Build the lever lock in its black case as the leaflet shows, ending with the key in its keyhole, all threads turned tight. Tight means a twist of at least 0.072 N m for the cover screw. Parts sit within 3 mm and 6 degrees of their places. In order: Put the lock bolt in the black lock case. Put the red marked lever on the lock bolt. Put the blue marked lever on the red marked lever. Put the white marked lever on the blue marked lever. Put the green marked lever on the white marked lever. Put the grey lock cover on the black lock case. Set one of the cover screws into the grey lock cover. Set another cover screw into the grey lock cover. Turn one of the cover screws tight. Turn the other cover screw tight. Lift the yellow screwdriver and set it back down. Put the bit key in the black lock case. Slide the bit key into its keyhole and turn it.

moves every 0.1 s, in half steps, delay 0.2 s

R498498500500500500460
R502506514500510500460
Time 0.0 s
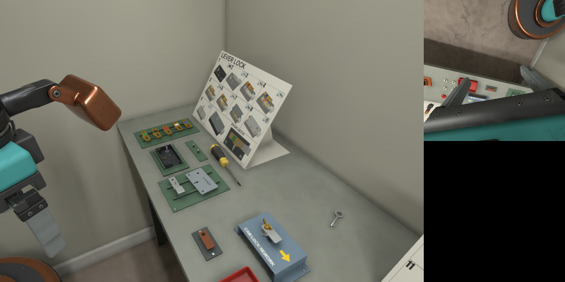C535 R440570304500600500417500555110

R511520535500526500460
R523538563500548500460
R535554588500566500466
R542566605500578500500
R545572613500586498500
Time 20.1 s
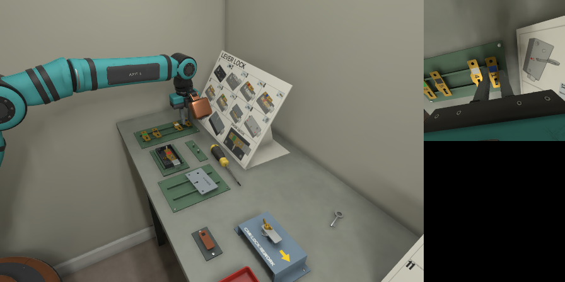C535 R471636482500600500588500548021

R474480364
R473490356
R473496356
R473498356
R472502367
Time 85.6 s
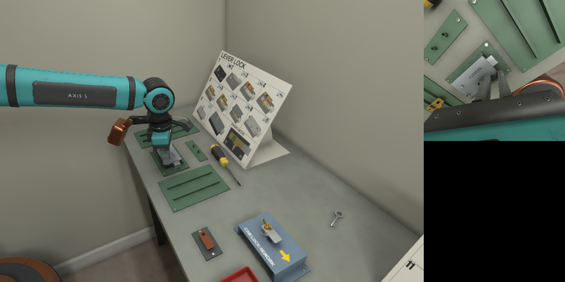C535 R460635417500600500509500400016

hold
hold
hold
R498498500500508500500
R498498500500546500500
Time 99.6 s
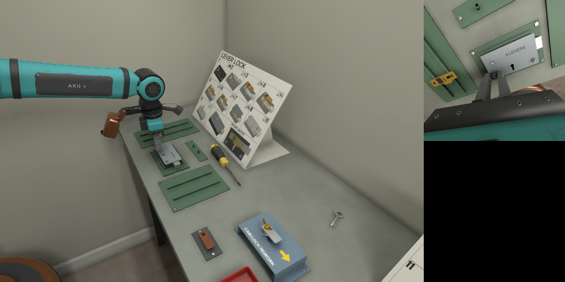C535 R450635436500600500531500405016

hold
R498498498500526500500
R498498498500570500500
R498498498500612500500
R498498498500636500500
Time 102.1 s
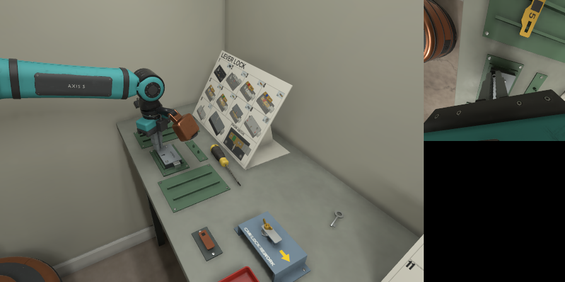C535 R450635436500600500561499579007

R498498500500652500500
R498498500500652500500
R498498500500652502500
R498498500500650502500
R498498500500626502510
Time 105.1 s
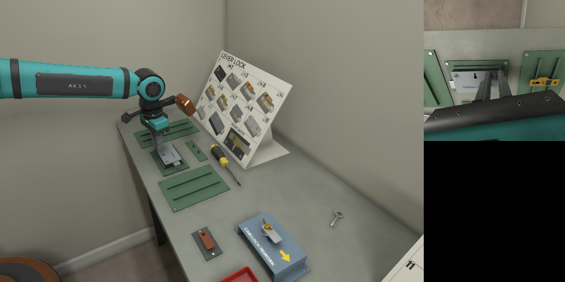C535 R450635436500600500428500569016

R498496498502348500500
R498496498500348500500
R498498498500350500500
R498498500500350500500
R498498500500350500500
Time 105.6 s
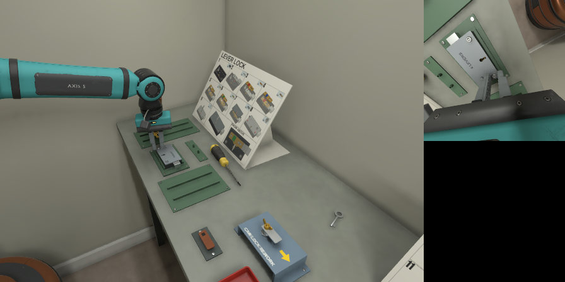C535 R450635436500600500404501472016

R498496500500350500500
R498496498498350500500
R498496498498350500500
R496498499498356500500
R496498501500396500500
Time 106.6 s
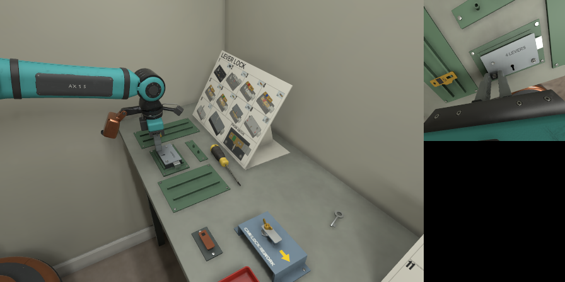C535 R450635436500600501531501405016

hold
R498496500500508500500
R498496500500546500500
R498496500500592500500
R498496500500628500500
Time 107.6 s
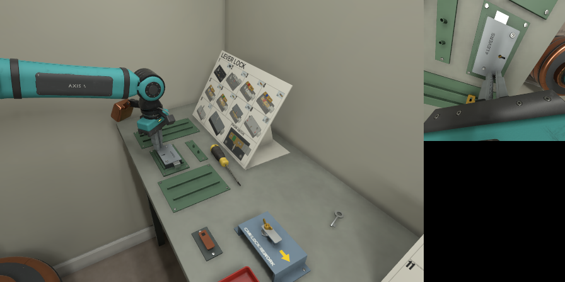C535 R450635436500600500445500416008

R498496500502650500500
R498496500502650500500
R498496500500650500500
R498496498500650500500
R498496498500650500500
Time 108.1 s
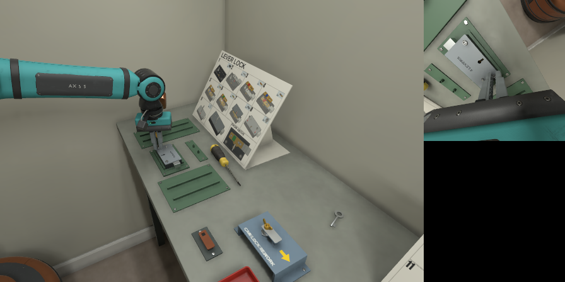C535 R450635436500600500400500494008

R498496498500652498500
R498496498500652498500
R498496498500652498500
R498496498500650500500
R498496500498650500500
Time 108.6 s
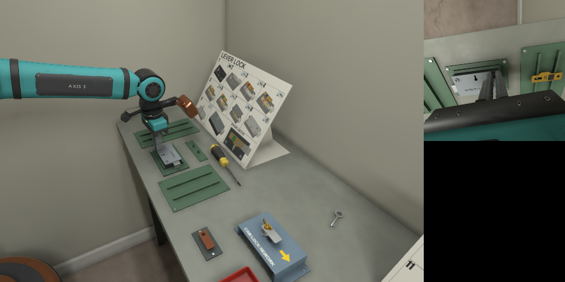C535 R450635436500600501454499589007

R498498500498650500500
R498498500498650500500
R498498500500650500500
R498498498500650500500
R498498498500650500500
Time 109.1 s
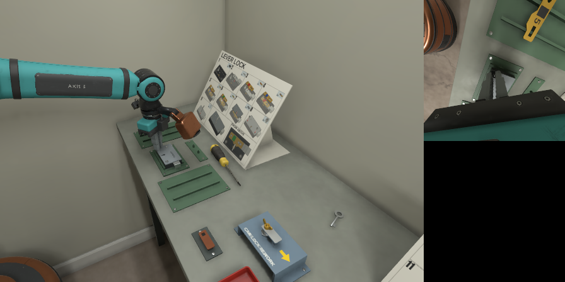C535 R450635436500600501553499585007

R498498498500652502500
R498498498500652502500
R498498498500652502500
R498498498498650502500
R496498501500642502510
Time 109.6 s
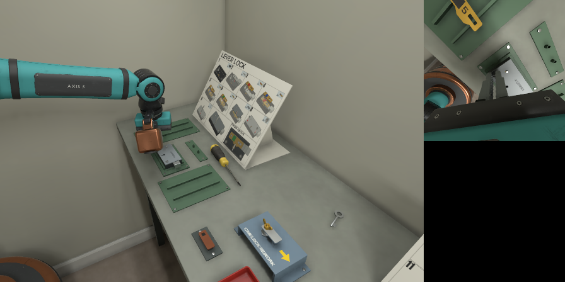C535 R450635436501600501600499497007

R496498501500604502509
R496498501
hold
R498496498500506500500
hold
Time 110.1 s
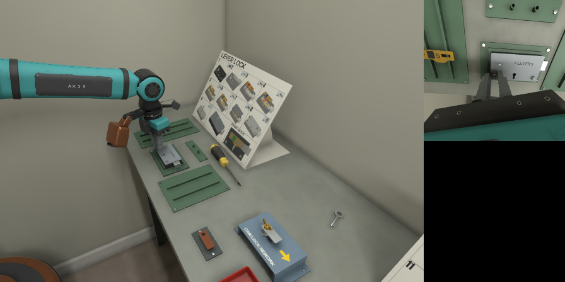C535 R450635436500600500570500429016

hold
hold
R498498500500454500500
R498498500500408500500
R498496500500368500500
R498496498500354500500
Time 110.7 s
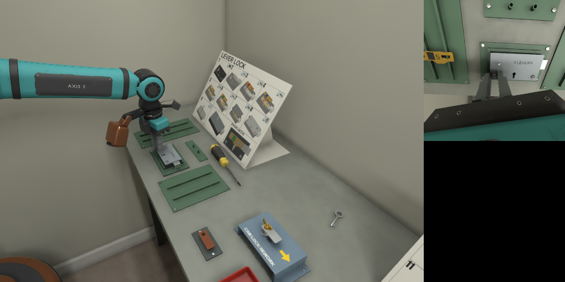C535 R450635436500600500570500428016

R498496498500350498500
R498496498500350498500
R498496500500350498500
R496496501500350498500
R498498500500348498500
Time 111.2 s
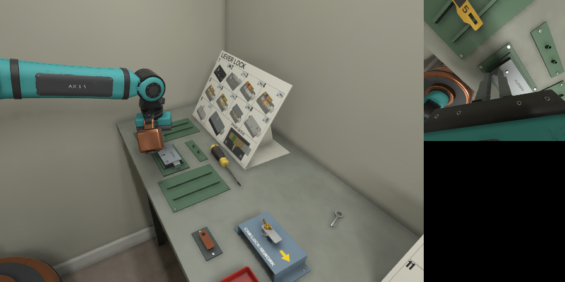C535 R450635436500600500598500519016

R498498500500348498500
R498498498500348500500
R498496498500350500500
R498496498502350500500
R498496500502350500500
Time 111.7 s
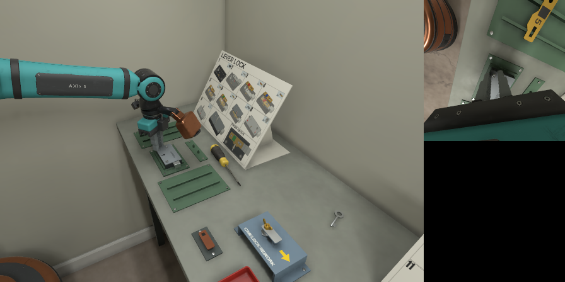C535 R450635436500600500533500594016

R498498500502350500500
R498498500502350500500
R498498498502350500500
R496496499500350500500
R496496499500350500500
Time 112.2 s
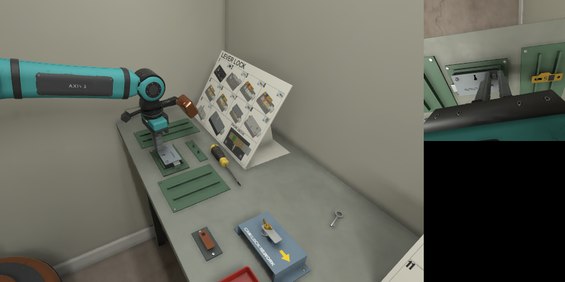C535 R450635436500600500435500576016

R498496500500348500500
R498498500500348500500
R498498498500348500500
R498498498500350500500
R498496498500350500500
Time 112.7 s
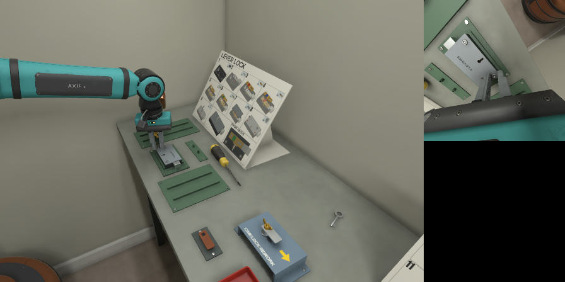C535 R450635436500600500402500483016

R498496500500350500500
R498496500500350500500
R498498500498350500500
R498498498498358500500
R498498498498396500500
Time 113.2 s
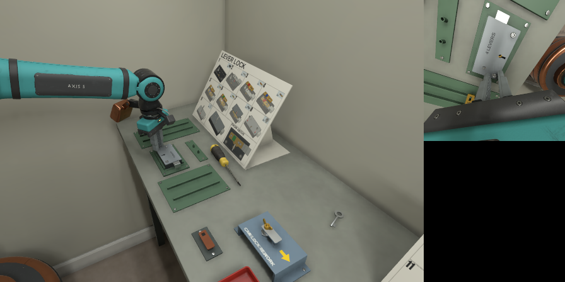C535 R450635436501600501465501406016

R498496498500440500500
R498496500
R498496500500494500484
hold
hold
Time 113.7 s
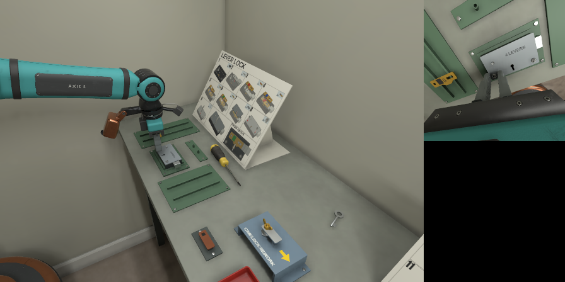C535 R450635436500600501531501405016

hold
R498498500500508500500
R498498500500546500500
R498498500500590500500
R498498500500626500500
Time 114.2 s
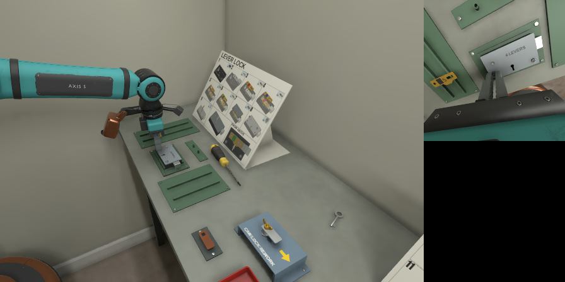C535 R450635436500600501529501404007

R496498501500644500500
R496498499500648500500
R496498499500650500500
R496498499500650500500
R498498498500652500500
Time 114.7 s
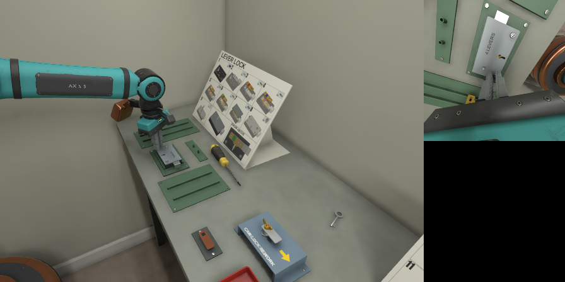C535 R450635436500600500446500416007

R498498500500652500500
R498498500502650500500
R498498500502650498500
R498498500500650498500
R498498500500650498500
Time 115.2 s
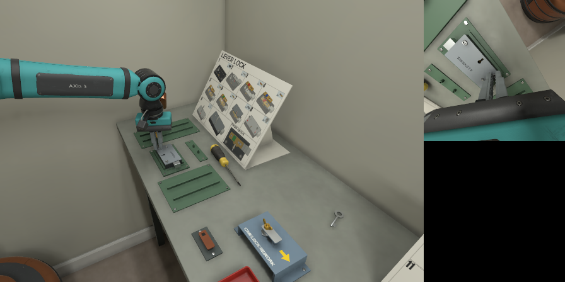C535 R450635436499600500400499505007

R498498498500650498500
R498498498500650498500
R498498498500652500500
R498498498500652500500
R498498498500652500500
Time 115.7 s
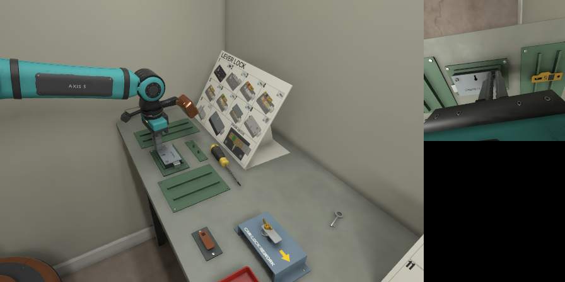C535 R450635436500600501453499588007

R498498498498650500500
R498498498498650500500
R498498498498650500500
R498498498498650500500
R498498500498650500500
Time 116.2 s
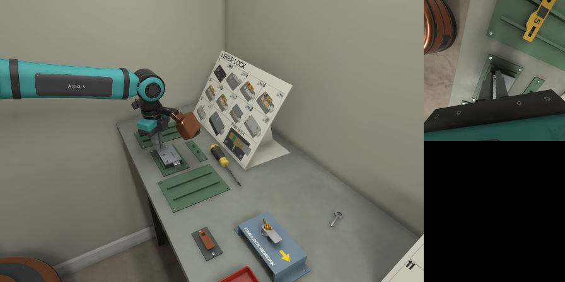C535 R450635436500600501553499585007

R496498501500650502500
R496498501500650502500
R498498500500652502500
R498498498500652502500
R498498498500644502510
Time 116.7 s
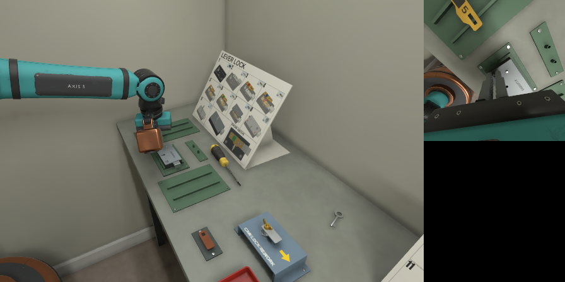C535 R450635436501600500600499498007

R498498498500604502509
hold
hold
R496496501500506500500
hold
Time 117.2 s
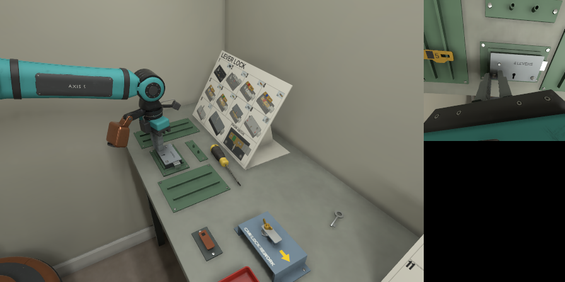C535 R450635436500600500571500429016

hold
hold
hold
R498498500500458500500
R498498500500414500500
R498498498500380500500
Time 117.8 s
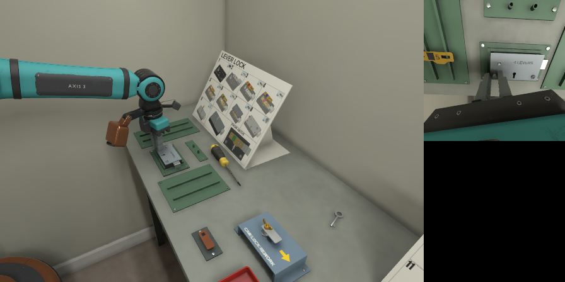C535 R450635436500600500569500428016

R498496498500366500500
R498496498500364500500
R498496500500362498500
R498496500502362498500
R498496500502362498500
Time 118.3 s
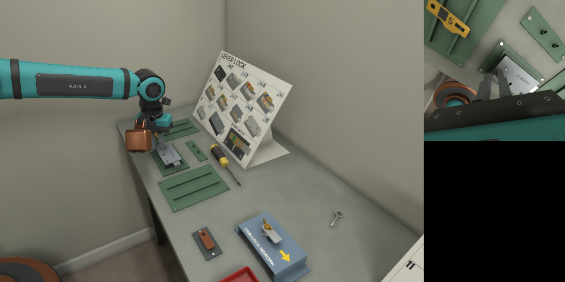C535 R450635436500600500598500482016

R498496498500362500500
R498498498500362498500
R498498498500362498500
R496498501502362498500
R496496501500362500500
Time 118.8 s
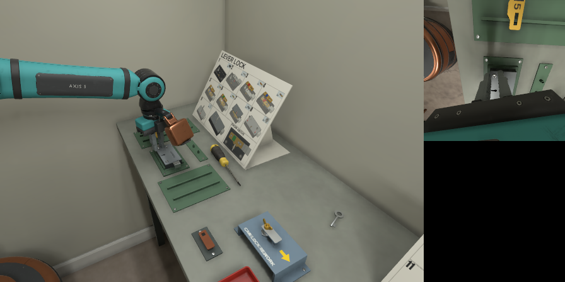C535 R450635436500600500564500577016

R498496500500362500500
R498496498500360500500
R498496498502360500500
R498496498502362500500
R498498498502362500500
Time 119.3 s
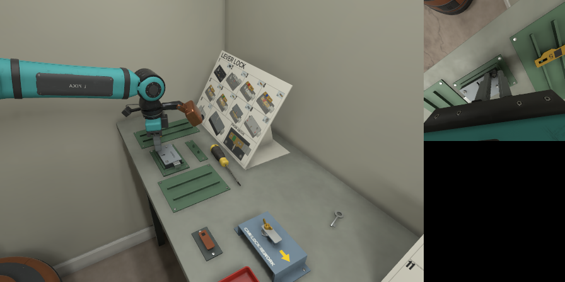C535 R450635436500600500474500597016

R498498500500362500500
R498498500500362500500
R498496500500362500500
R498496498500370500500
R498496498500404500500
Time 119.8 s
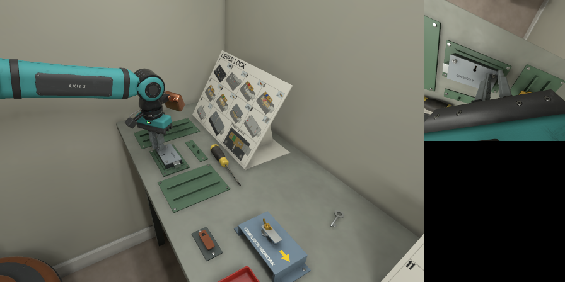C535 R450635436500600500410500543016

hold
hold
R498498500500494500484
hold
hold
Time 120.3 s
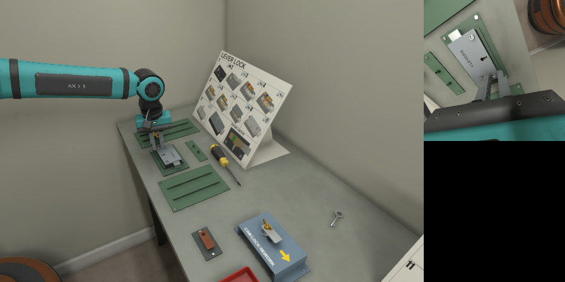C535 R450635436500600500403500475016

hold
R498498500500508500500
R498498500500544500500
R498498500500584500500
R498498498502616500500
